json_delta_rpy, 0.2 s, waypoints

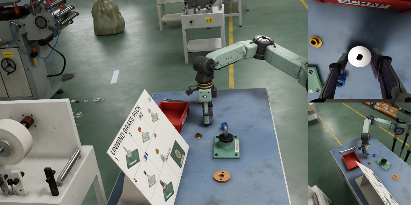R 698 28 34, 0 0 -100, 6 -100 0, 53. Base. Camera 452 1423 830, 29 -85 -44, -96 -26 -13

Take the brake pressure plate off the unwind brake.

{"arm": {"position": {"x": 0.0, "y": 0.0, "z": -13.0}, "rotation": {"roll": -0.1, "pitch": -0.1, "yaw": 0.1}, "grip": 0.37}, "base": {"forward": 0.0, "left": 0.1, "turn_left": 0.0}}
